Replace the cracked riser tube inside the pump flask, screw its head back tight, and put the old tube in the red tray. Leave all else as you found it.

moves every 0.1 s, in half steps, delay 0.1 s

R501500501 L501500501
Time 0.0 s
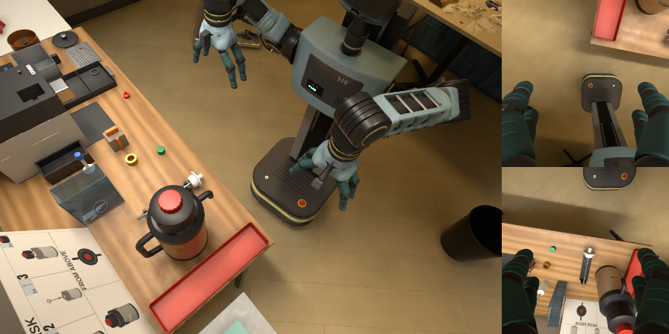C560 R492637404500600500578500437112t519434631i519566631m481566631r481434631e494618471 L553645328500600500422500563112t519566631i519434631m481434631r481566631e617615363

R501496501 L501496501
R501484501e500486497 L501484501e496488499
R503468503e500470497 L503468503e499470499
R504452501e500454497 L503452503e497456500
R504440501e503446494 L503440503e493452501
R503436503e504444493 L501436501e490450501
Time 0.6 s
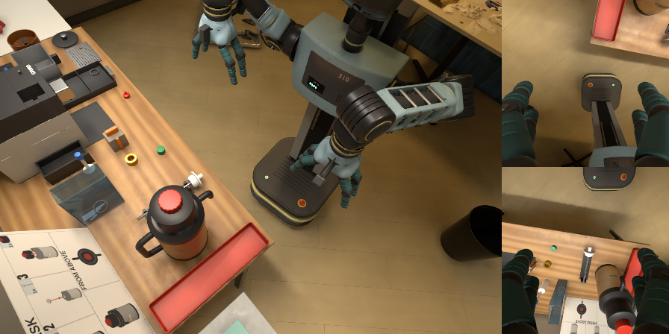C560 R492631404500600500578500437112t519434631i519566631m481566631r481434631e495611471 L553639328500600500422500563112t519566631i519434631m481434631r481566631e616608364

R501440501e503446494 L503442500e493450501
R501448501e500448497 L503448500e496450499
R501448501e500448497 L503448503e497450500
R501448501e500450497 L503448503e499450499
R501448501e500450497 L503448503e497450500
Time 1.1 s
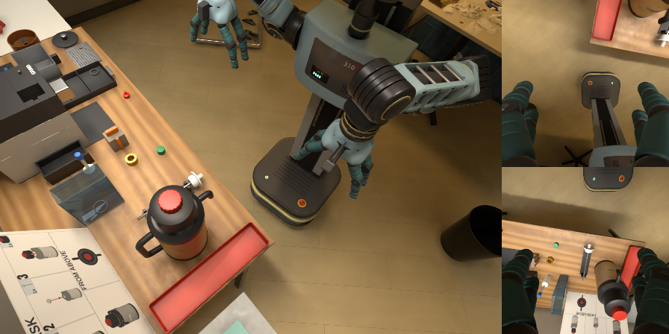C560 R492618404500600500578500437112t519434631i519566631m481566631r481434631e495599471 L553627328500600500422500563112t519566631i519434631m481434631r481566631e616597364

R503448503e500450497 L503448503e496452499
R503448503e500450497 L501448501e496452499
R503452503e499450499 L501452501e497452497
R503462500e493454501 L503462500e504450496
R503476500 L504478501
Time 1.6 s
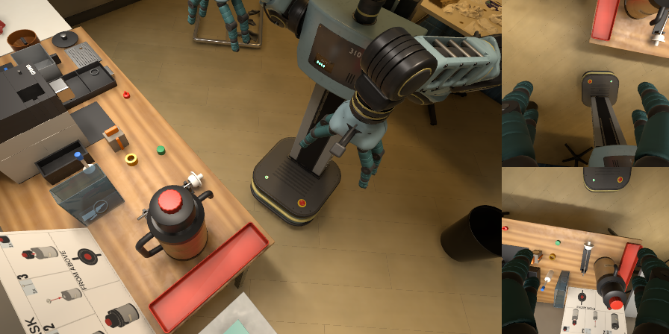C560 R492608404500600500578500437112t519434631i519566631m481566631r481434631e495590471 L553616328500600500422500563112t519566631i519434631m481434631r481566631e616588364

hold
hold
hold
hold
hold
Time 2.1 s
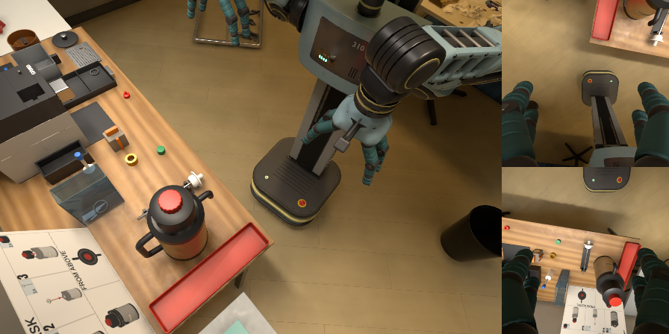C560 R492605403500600500578500437112t519434631i519566631m481566631r481434631e494586471 L553614328500600500422500563112t519566631i519434631m481434631r481566631e617583364

B501500500
R503500503 B506500498
R501500501 L501498501 B515501494
B524502490
B533503487
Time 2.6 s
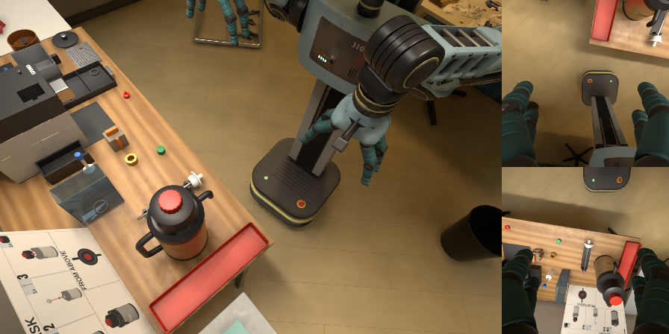C560 R490605402500600499577500436112t519434631i519566631m481566631r481434631e491586468 L550613326500600500423500564112t519566631i519434631m481434631r481566631e611584358

B540503485
B546503483
B550503481
B552503480
B553503480
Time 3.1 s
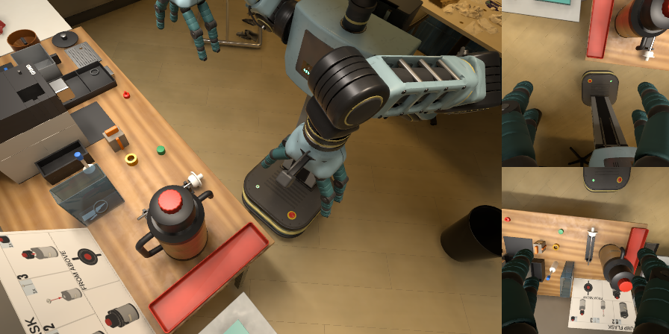C560 R472605389500600500573500432112t519434631i519566631m481566631r481434631e478586455 L528614309500600500427500568112t519566631i519434631m481434631r481566631e591583338

B552503480
B549504481
B544503483
B538503486
B531502488
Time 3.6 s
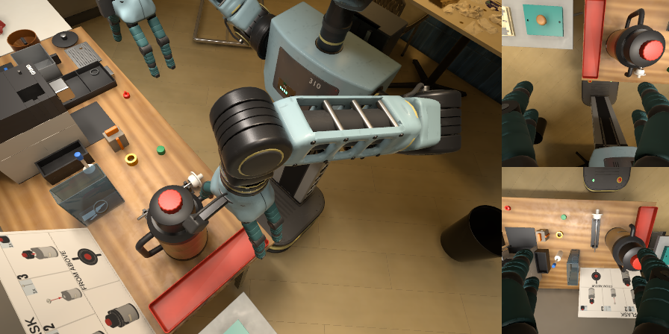C560 R453605377500600500568500427112t519434631i519566631m481566631r481434631e464586443 L502614293500600501432500573112t519566631i519434631m481434631r481566631e569583319

B522502491
B513501495
hold
hold
hold
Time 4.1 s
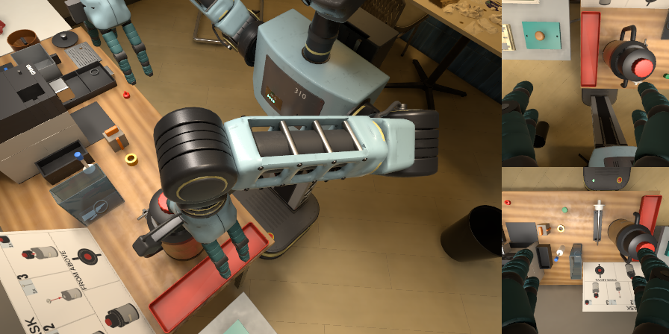C560 R446605374500600500567500426112t519434631i519566631m481566631r481434631e460586441 L494613289500600500433500575112t519566631i519434631m481434631r481566631e564583314

hold
hold
hold
hold
hold
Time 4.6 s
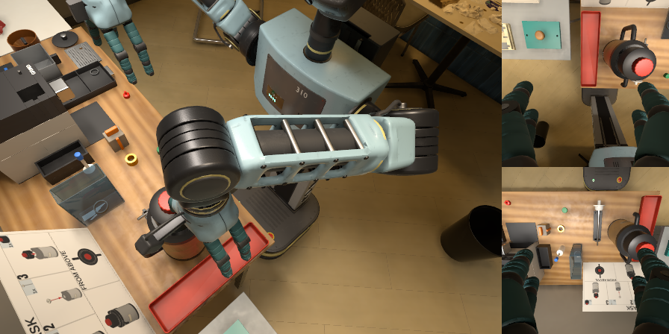C560 R446605373500600500567500425112t519434631i519566631m481566631r481434631e460586440 L494614289500600500433500575112t519566631i519434631m481434631r481566631e563583314

hold
hold
hold
hold
E505512
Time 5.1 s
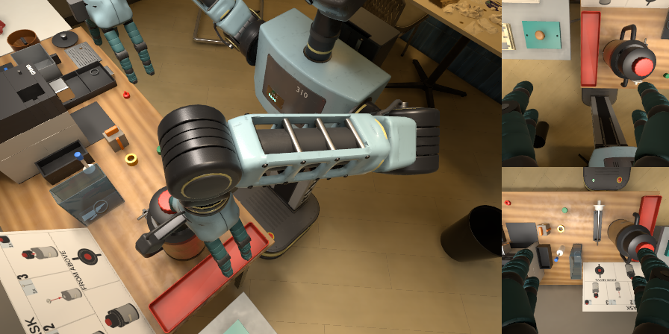C560 R447605374500600500567500425112t519434631i519566631m481566631r481434631e460586440 L495613289500600500433500575112t519566631i519434631m481434631r481566631e563583314

E514532
E522550
E522550
hold
hold
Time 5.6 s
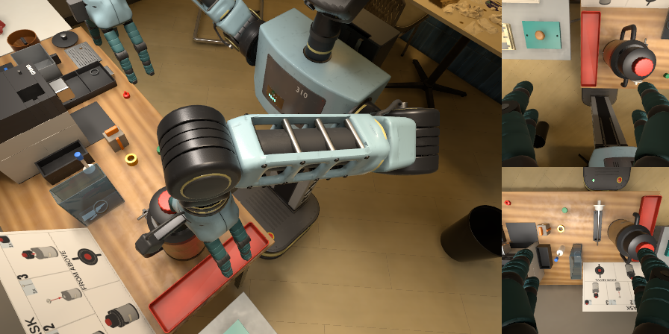C560 R447605374500600500567500425112t519434631i519566631m481566631r481434631e460586440 L495613289500600500433500575112t519566631i519434631m481434631r481566631e563583314

hold
hold
hold
hold
hold
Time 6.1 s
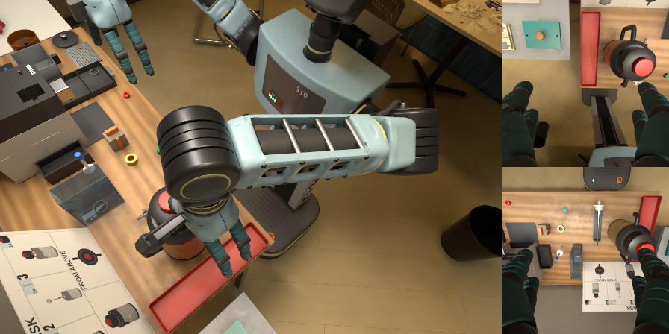C560 R447605374500600500567500425112t519434631i519566631m481566631r481434631e460586440 L495613289500600500433500575112t519566631i519434631m481434631r481566631e563583314

R512508513498508496500t500509500i500491500m500491500r500509500 L506508505500492500500t500490500i500510500m500510500r500490500
R526518528497516492500t500512500i500488500m500488500r500512500 L508518509500484503500t500488500i500512500m500512500r500488500e519500488
R543532554495530485500t500511500i500489500m500489500r500511500 L515536519499470504500t500489500i500511500m500511500r500489500e538502475
R557544575493542478500t500511499i500490499m500490499r500510499e498524602 L519548527498460506500t500489500i500511500m500511500r500489500e552508466
R565556590491550474500t500511500i500489500m500489500r500511500e510528624 L523560534499452507500t500489500i500511500m500511500r500489500e559514461
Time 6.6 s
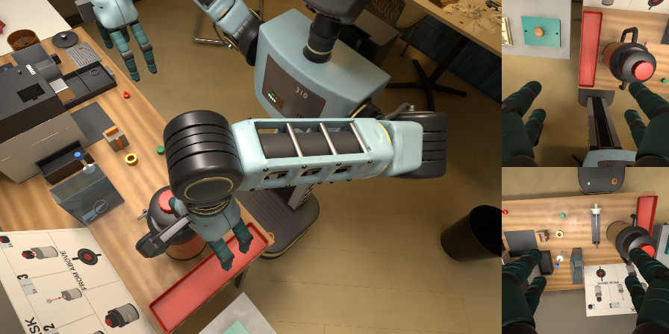C560 R450608378504600498560496420094t519445631i519555632m481555632r481445632e459588447 L495617290499600500427499568094t519555631i519445631m481445631r481555631e567583312

R562560595491552471500t500511500i500489500m500489500r500511500e523534630 L524566540498448509500t500489500i500511500m500511500r500489500e557518460
R555558592493548472500t500512500i500488500m500489500r500511500e521550621 L527572545496448510500t500489500i500511500m500511500r500489500e554524460
R545552582493542475500t500505500i500490500m500490500r500510500 L527572548495450512500t500489500i500511500m500511500r500489500e550524464
R534546570495536479500t500505500i500496500m500496500r500504500 L526572555492456512500t500489500i500511500m500511500r500489500e545516476
R523540561496530483500t500501500i500500499m500500499r500500499e508566569 L525572559489464512500t500495500i500510500m500510500r500490500e537512485
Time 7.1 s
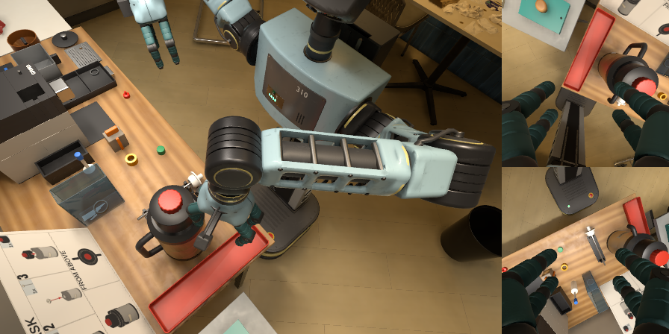C560 R464622399521597485522480404061t519462631i519539631m481539631r481461631e462601478 L501633300492600494406495533058t519536631i519462632m481462632r481538632e582587303

R516534554499524486500t500508499i500489499m500489499r500511499e525544559 L524568569485478514500t500496500i500505500m500505500r500495500e528508490
R513530549498520487500t500501500i500497500m500497500r500503500e539528556 L520564577480494514500t500496499i500504499m500504499r500496499
R510528546498518490500t500508499i500487499m500487499r500513499e544522553 L515558583474514514500t500489498i500514497m500514497r500486497
R506530548498518490500t500497500i500503500m500502500r500498500e544526550 L508556585470530513500t500500499i500501500m500501500r500499500
R499532550500518492500t500497500e542530546 L498556584467544510500t500503500
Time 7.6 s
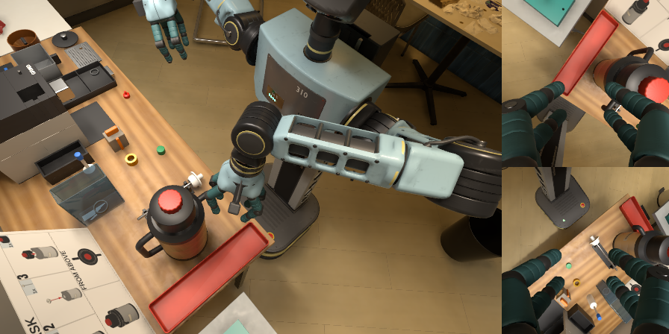C560 R466629409527594478504477403049t519467631i519532631m481533631r481467631e467609488 L504647314484597480404489524039t519527631i519472631m481472631r481528631e586587303

R495534551500516492500e542534543 L489558581465552509500t500505501r500505501
R486538555498516493500e553526542 L485564575465552509500
R478542558498516493500m500502500r500498500 L481570569468550509500i500499500m500499500
R458546562500514494500 L481576561471542509500
R439552563 L479580554476534508500
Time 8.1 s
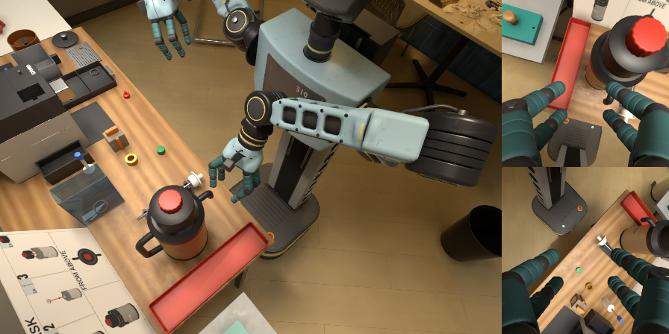C560 R463638421531591472488474404056t519464631i519536631m481535631r481465631e481615500 L500662332465586463421495562044t519530631i519470631m481470631r481530631e573580313

R414552555503500503500 L479580545482524508500
R395552540506492508500 L480578538486518509500
R383544514509482514500e423526469 L481570531491512508500
R382538489510476519500e394554454 L484560524492508506500
R392528462508470521500e377578434 L488544516495504506500
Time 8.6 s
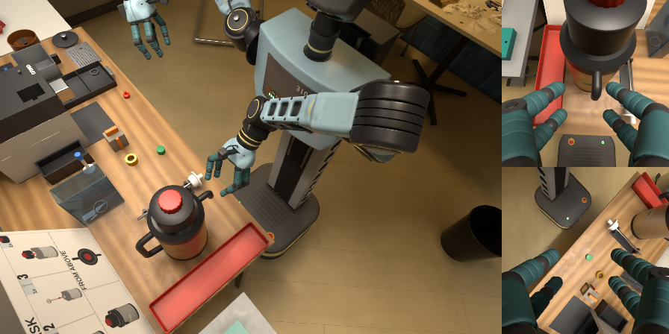C560 R442649430530592475493476403056t519464631i519536631m481536631r481464631e473620497 L495679342454578458433500574044t519530631i519470631m481470631r481530631e553583323

R408522447508470521500e378600418 L494530510
R439514448507474517500e408582423 Le482508508
R465506455504482514500e443548441
R479498463505486512500e465514458 Le499500501
R487500467503488511500e475504465
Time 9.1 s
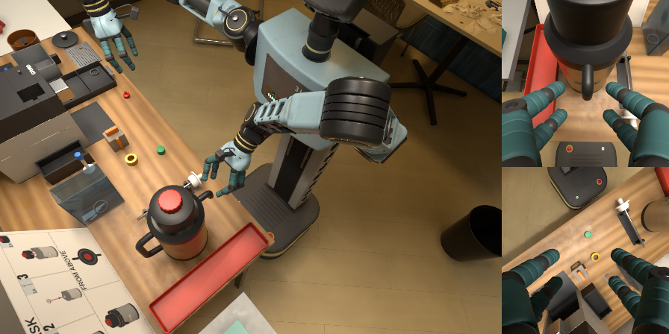C560 R425653421523596484515481403056t519464631i519536631m481536631r481464631e454634483 L493684344452577457433500575044t519530631i519470631m481470631r481530631e549584326

R485500463503488511500e475498465
R484502440503482511500e467496450 Le496498502
R485502414505476515500e457494427
R496500387507472517500e452494409 Le499500501
R511498370505472518500e457490401 L503500500
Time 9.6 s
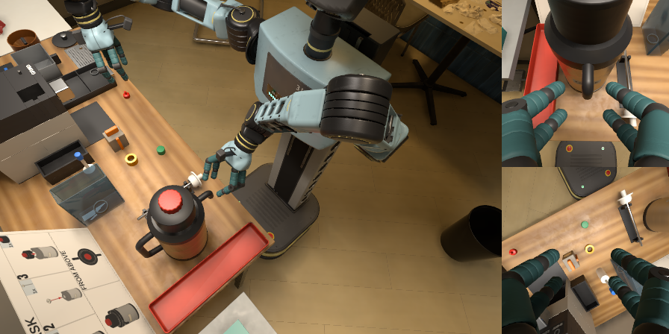C560 R421653408516598491530486406056t519464631i519536631m481536631r481464631e446633469 L493684344452577457433500575044t519530631i519470631m481470631r481530631e548584326

R527496364504474517500e466470400
R540496364504476514500e476456404
R552496367502480513500e486440407
R560496369503482511500e494440404
R568496373502486510500e503442404
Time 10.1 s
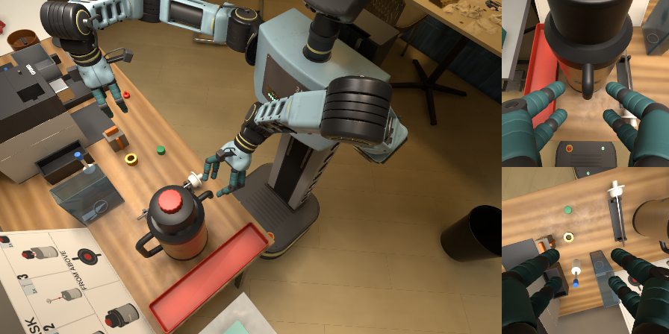C560 R426653382508600497547494412056t519464631i519536631m481536631r481464631e441626452 L493684344452577457433500575044t519530631i519470631m481470631r481530631e549584327

R574496378500488508500
R578496382500492506500
R580496386499492504500
R582498393e525478399
R581498400499496501500e533474409
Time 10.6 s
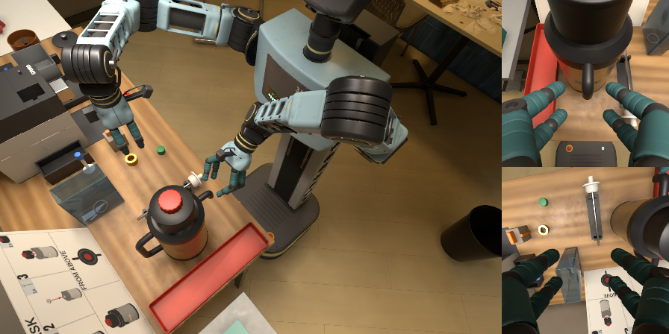C560 R443652352501600500555500417056t519464631i519536631m481536631r481464631e444616424 L493684344452577457433500575044t519530631i519470631m481470631r481530631e549584327

R577498410499496501500e538474416
R572498416
R569498422
R567500428
R564500434
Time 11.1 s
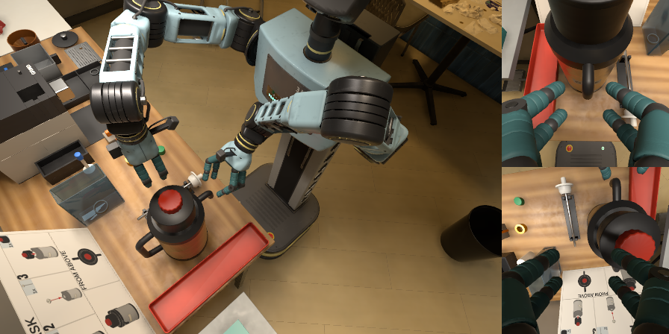C560 R458652333500600501557501418056t519464631i519536631m481536631r481464631e453612406 L493684344452577457433500575044t519530631i519470631m481470631r481530631e549584327

R559500440497500500500
R547500453
R535500467
R520500483
hold
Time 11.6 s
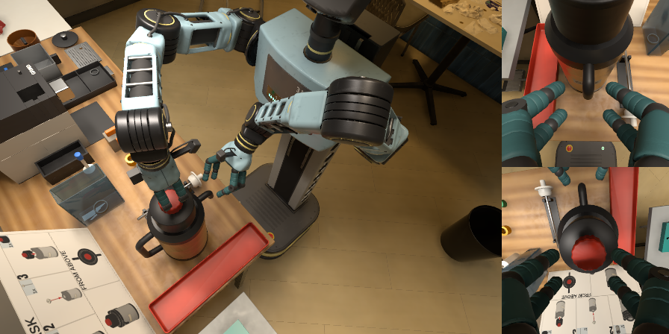C560 R468652322500600500557500418056t519464631i519536631m481536631r481464631e460612397 L494684344452577458433500575044t519530631i519470631m481470631r481530631e549584327

hold
hold
hold
hold
hold
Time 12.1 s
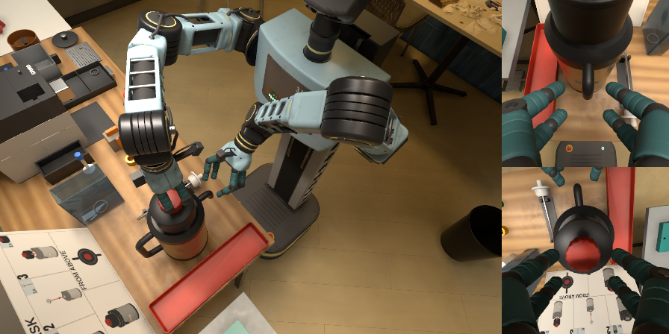C560 R469652322500600500557500418056t519464631i519536631m481536631r481464631e460612396 L493684344452577458433500575044t519530631i519470631m481470631r481530631e549584327

R503498503
L504498501
hold
hold
hold
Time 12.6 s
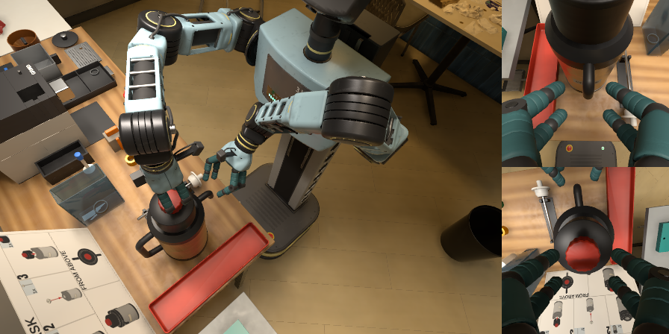C560 R469652322500600500557500418056t519464631i519536631m481536631r481464631e460612397 L494684344452577458433500575044t519530631i519470631m481470631r481530631e549584327

R500508503i500499500m500499500r500501500 L496504499t500495500i500505500m500505500r500495500
R497518503t500508500i500488499m500488499r500512499 L488512495499500499500
R495534503t500503500i500497500m500497500r500503500 L481522491t500495500i500505500m500505500r500495500
R495544503501500501500t500512498i500483497m500483497r500517497 L477530487t500495500i500506500m500506500r500495500
R496548502t500499500i500502500m500503500r500498500 L476532484499502501500t500493498i500511497m500511497r500489497
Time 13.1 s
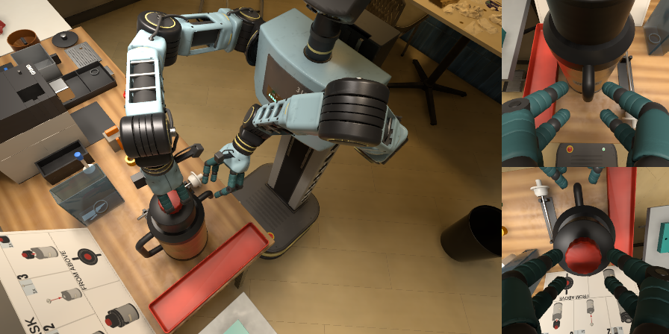C560 R468655322500600500557500418046t519469631i519530631m481530631r481470631e459613397 L492686343452577457433500575035t519525631i519474631m481474631r481525631e547585327

R499544501i500504501m500504501r500496501 L479532484t500498500i500503500m500503500r500497500
R500534503 L485524487t500491498i500514496m500514496r500486496
R503524503t500504501i500496501m500496501r500504501 L491516492500500500500t500497501i500503501m500503501r500498501
R503512503500498500500t500505500i500495500m500495500r500505500 L496508496t500497501i500503501m500503501r500498501
Rt500505500i500495500m500495500r500505500 L500504500500498500500t500502501i500498501m500497501r500502501
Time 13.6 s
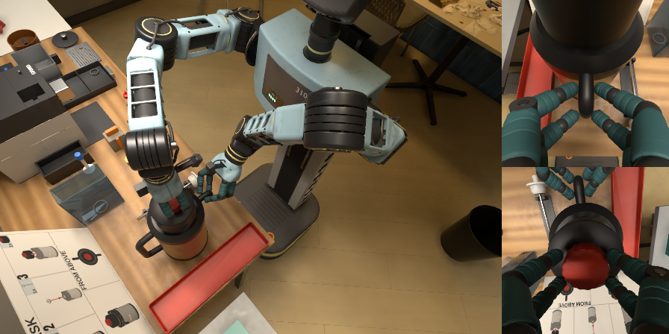C560 R467664322499600500557501418045t519469631i519530631m481530631r481470631e458617397 L487692339452576457434501575015t519516630i519486629m481486629r481515629e542590326

Rt500506500m500500499r500501500 Lt500491496i500515494m500514494r500485494
R501500501i500499500 L501500501500500500500t500481490i500529484m500529484r500471484
Rt500510497i500483495m500483495r500517495 Lt500476487i500535477m500534478r500465477
Rt500519492i500468487m500468488r500532487 Lr500466478
Rt500523490i500463482m500463483r500536483 Lt500477488i500535476m500534477r500465477
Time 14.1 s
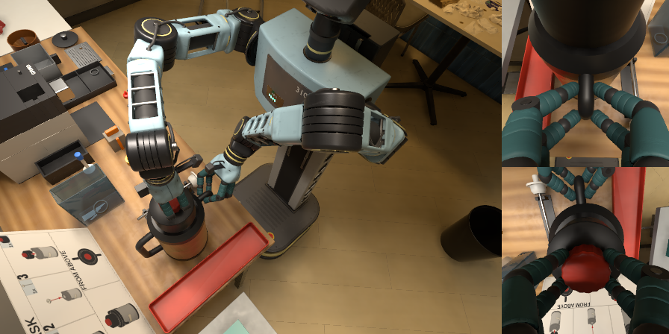C560 R468665322500600501557501418034t519476631i519526631m481526630r481475631e458617397 L487693339452577457434501575011t519514629i519487630m481488629r481513629e542590326

Rt500519493i500468486m500468487r500531487
Li500536475
R501498501500496500500m500469488
R501498501500474500500t499521492i500465484m500466485r500535484
R501498501500446500500t499520492i500466485m500467486r500533485
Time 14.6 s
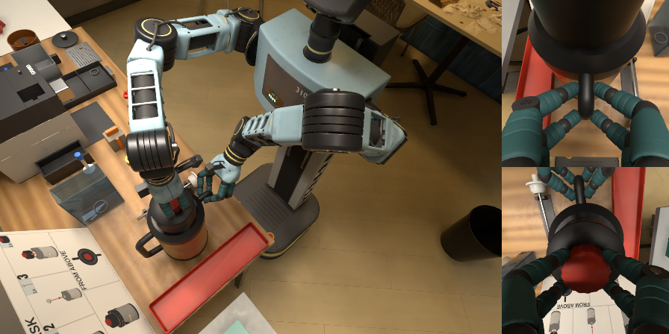C560 R468665322500600500559501419032t520477630i519525631m481525630r481475631e457617397 L487693339453577457434501575011t519514629i519487630m481488629r481513629e542590326

R503498503500410500500t499521492i500465484m500466485r500535484
R503498503500386500500t499524490i500461480m500463482r500538480
R503498503500372500500t499526488i500458476m500459478r500542477
R503498503501368501500
R503498503501368501500
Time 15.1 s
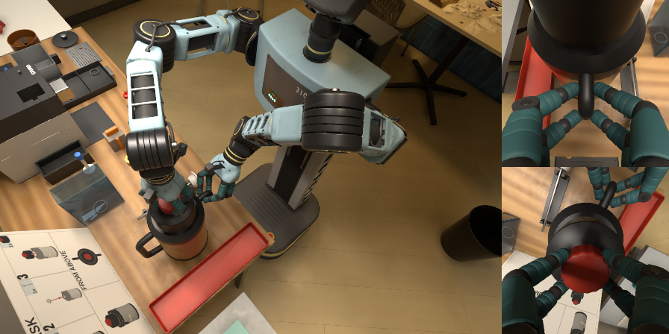C560 R468665322500600500595500470032t520477630i519525631m481524630r481476631e457618397 L487693339453577457434501575011t519514629i519487630m481488629r481513629e542590326

R503498503501368501500
R503498503500368500500
R503498503500368500500
R503498503501368501500
R503498503501370501500
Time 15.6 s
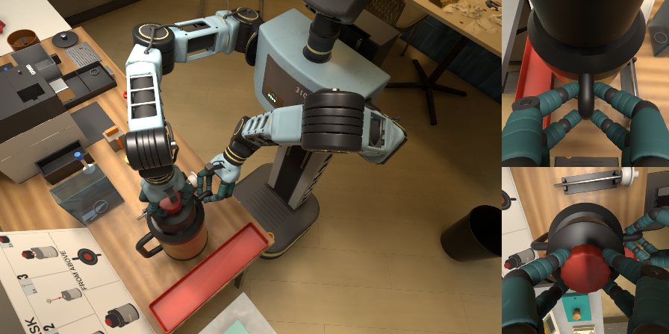C560 R468665322500600499569500573032t520477630i519524631m481524630r481476631e456621397 L487693339453577457434501575011t519514629i519487630m481488629r481514629e542590326

R503498503501370501500
R503498503500370500500
R503498503500368500500
R503498503499368501500
R503496503499370501500
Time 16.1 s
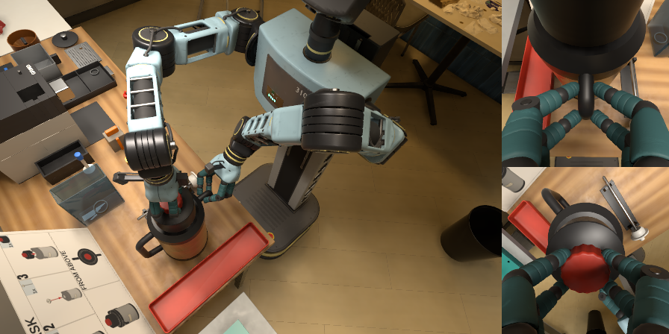C560 R468665322501600500475500597032t520477630i519524631m481524630r481476631e456622397 L487693339453577457434501575011t519514629i519487630m481488629r481513629e542590326

R503496503499370501500
R501496501500370500500
R503496503500368500500
R503496503500368500500
R503496503499370501500
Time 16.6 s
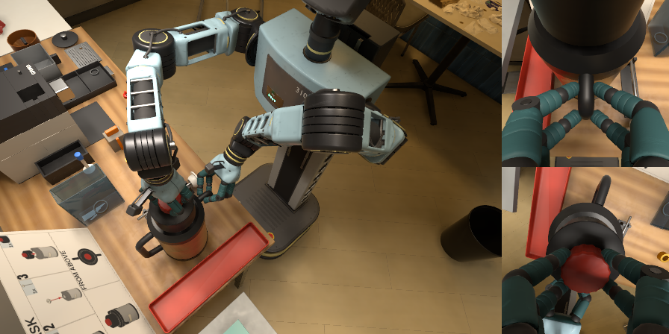C560 R468664322501600500408501540032t520477630i519524631m481524630r481476631e456623396 L487693339453577457434501575011t519514629i519487630m481488629r481513629e542590326

R503496503500370500500t498526489i501458477m501460479r501541477
R503496503500370500500i501458477m501460479r501541477
R503496503500368500500i501458477m501460479r501541477
R503496503499368499500i501458476m501459478r501541477
R501496501499370499500i501458476m501459478r501541477
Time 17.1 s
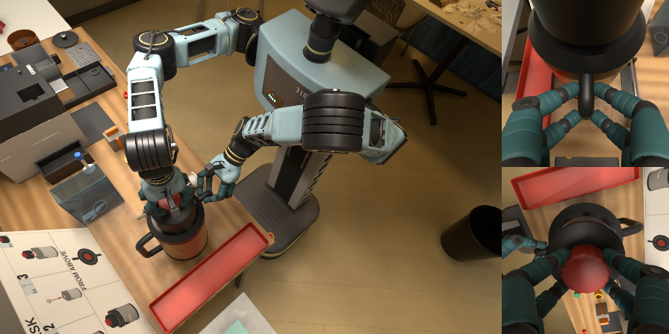C560 R468664322500600501424500436032t519477630i519525631m481525630r481476630e457624396 L487693339453577457434501575011t519514629i519487630m481488629r481513629e542590326

R501496501500378500500t499520493i501467485m501468486r501533485
R503496503500416500500t500507498i500488497m500488497r500512497
Rt500499500i500501500m500501500r500499500
R501498501t500497500i500503500m500503500r500497500
R501498501500508500500t500495500i500504500m500504500r500495500
